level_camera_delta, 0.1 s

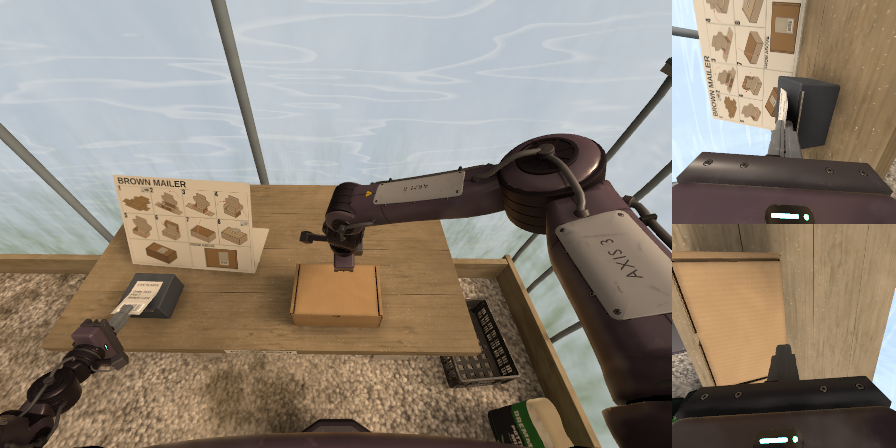R 22 632 415, 1 95 31, 1 -31 95, 0. L -548 701 294, 2 34 94, 0 94 -34, 0. Base. Head 0 49. Camera 1615, 0 76 65, 100 0 0

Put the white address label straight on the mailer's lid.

R501499499500500500500 L501468498500500500501
